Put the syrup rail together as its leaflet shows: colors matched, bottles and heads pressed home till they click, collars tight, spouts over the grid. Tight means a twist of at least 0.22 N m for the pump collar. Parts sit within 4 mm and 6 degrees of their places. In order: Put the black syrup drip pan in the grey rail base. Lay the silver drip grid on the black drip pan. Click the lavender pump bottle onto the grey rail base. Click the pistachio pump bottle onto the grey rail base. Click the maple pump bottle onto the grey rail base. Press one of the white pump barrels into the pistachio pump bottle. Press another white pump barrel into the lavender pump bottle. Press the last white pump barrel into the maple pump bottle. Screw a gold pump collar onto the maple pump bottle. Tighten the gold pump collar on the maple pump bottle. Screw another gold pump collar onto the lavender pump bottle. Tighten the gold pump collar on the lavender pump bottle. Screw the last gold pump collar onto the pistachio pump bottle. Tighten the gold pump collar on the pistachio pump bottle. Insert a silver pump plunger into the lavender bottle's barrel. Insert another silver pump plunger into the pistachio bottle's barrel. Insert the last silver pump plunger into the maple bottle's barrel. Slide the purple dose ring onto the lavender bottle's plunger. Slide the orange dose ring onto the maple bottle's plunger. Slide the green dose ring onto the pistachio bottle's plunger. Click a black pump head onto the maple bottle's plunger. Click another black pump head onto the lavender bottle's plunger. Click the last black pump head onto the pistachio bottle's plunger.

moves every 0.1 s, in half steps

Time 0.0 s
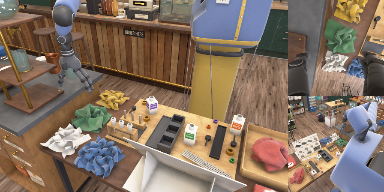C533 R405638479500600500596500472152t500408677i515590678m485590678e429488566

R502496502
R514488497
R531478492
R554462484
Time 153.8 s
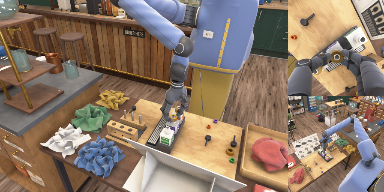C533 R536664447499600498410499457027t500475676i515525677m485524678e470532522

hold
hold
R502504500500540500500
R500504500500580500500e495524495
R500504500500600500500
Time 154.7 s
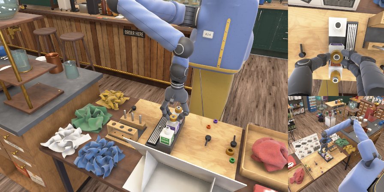C533 R535664447499600500414499552027t500474676i515524677m485523678e468540521

R498504502500600500500e493528497
R499502504500600500500
R499502504500600500500
R499502504500600500500
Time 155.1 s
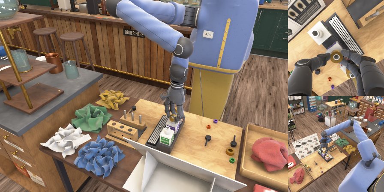C533 R535664447500600500470500595027t500474676i515523677m485523678e466545522

R499502506502602502500e492528499
R499502506502600502500
R499502506500600502500i500494499m500493498
R499502508500602500500e489528504
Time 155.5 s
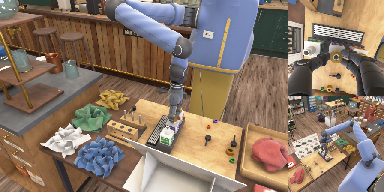C533 R535664447500600501541499591027t500474676i515523677m485523678e464550522

R499502508502602500500e489528504
R499502508502598500500e491526504
R501502508500594500500e492526503
R502502510500594500500e499494504
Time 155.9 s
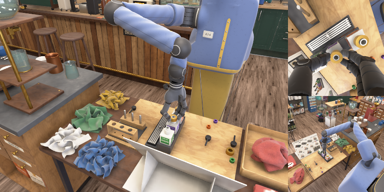C533 R535664447501600500590499543027t500474676i515523678m485523678e462554523

R502502510502592500500e502486502
R503500508502590500500e496506503
R505500507500596500500e491526504
R505502507500598500500e492528501
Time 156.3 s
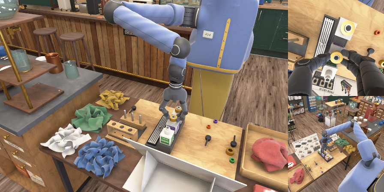C533 R535665447502600500597498477027t500474676i515523678m485524678e461553524

R505500507500598500500e494510503
R505500507502596500500e504488499
R507500505502592500500e502492500
R507500505500594500500m500490497
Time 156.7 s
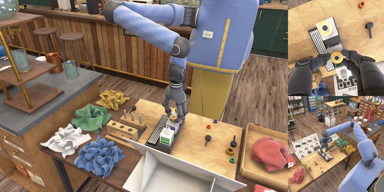C533 R535665448501600499560499420027t500475676i515524678m485524678e462552524

R507500505500598500500e496522499
R507500503500598500500
R507500503500596500500
R507500503500578500500e502502498
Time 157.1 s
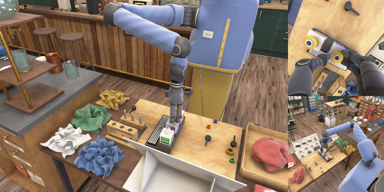C533 R535665448500600498495498400027t500475676i515524678m485525678e461556523

R504500501500544500500i500492497
hold
hold
R504498501500498500500t500509497i500493498m500491498e502494500
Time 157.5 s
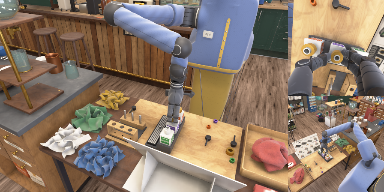C533 R535665448500600498476498403027t500475676i515524678m485525678e462555523

Rt500504499i500497499m500496499e502482502
R505498503500498500500t500499500i500501500m500501500
R505500503500492500500t500498500i500502500m500502500e500490502
R502500502502462500500t500497500i500503500m500503500e504478501
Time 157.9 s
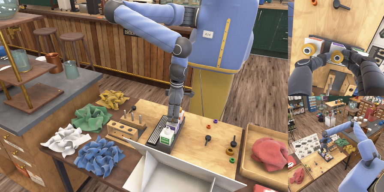C533 R535665448500600498478498402030t500474676i515526678m485527678e462551523

R502498502502430500500t500496500i500503500m500503500
R502496502500410500500e503478504
R501498504500404500500
R500496502500404500500e505478503
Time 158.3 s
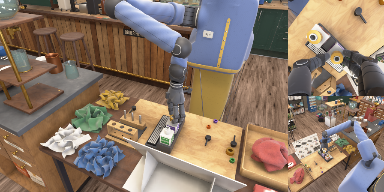C533 R535665448501600499536499407037t500470676i515529678m485530678e464546523

R500498502500402500500t500499500
R500496500500402500500
R500496500500400500500e508478499
R500496500500402500500
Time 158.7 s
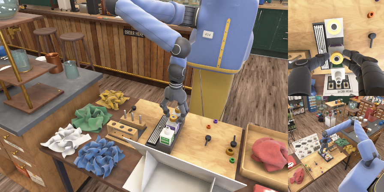C533 R535665448502600500589498454038t500469676i515529678m485530678e465541523

R500496502500404500500i500501500
R502498500500406500500
R500498500500408502500
R502498500500406502500
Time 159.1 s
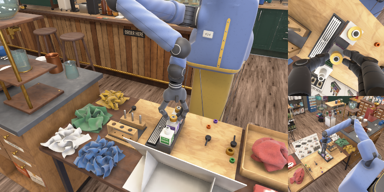C533 R534665448501600501598498520038t500469676i515530678m485530678e467537523

R502496500500402500500
R502496500500402500500
R502496498500398500500e519476492
R502498500500398500500
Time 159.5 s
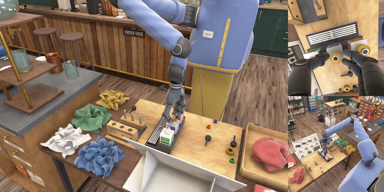C533 R534665448501600502560498580038t500469676i515530678m485530678e471532522

R504498499500396500500
R504496499500396500500e523472492
R504496499500396500500
R504496499500398500500
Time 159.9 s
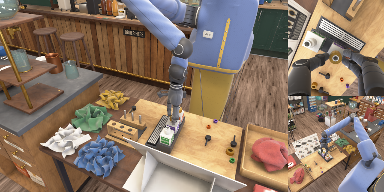C533 R535665447500600502488498599039t500469676i515530678m485530678e475525520

R504498501500398500500e521472494
R504496499500398500500
R502496502498398500500
R504498501500396500500e522472498
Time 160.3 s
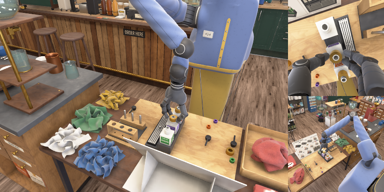C533 R535665447499600501424499565039t500469676i515530678m485530678e480519520

R504496501500396500500
R504498501500398500500m500499500
R502496502500398500500t500504500i500495500m500495500e524472498
R502498502500398500500
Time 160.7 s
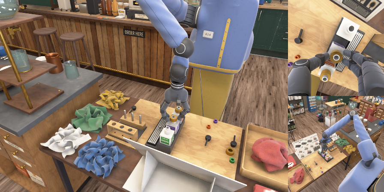C533 R535665447499600500400499495037t500469676i515529678m485529678e485512519

R502496502500418500500t500504500m500494500
R503498504500454500500t500499500i500495500m500494500
R502498502500506500500m500494500e486516501
R502498500500558500500t500502500i500499500m500498500e470536501
